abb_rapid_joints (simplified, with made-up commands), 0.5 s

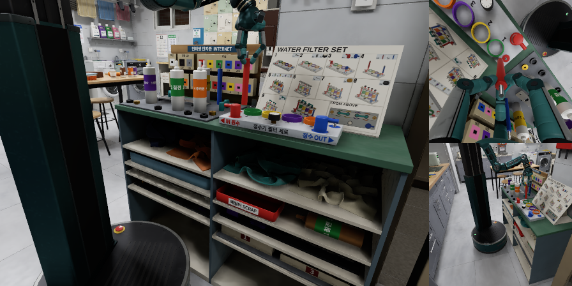R joints -42 17 93 -32 -86 -129, 439 247 972, 0 0 -100, -97 23 0, 15, tips 0 -15 152, 15 9 152, -14 8 151. Torso joints 824. Base. Camera 384 -621 983, -6 94 -35, 100 7 2
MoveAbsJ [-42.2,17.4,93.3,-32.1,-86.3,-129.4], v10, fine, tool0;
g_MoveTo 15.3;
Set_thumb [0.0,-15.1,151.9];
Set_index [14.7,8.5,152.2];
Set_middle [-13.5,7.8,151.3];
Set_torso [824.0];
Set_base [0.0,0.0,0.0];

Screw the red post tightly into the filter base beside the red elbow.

MoveAbsJ [-43.8,14.3,95.4,-33.2,-86.9,-127.5], v50, fine, tool0;
g_MoveTo 0.3;
Set_thumb [0.0,7.1,139.4];
Set_index [-13.3,-9.5,131.2];
Set_middle [12.5,-6.2,133.3];
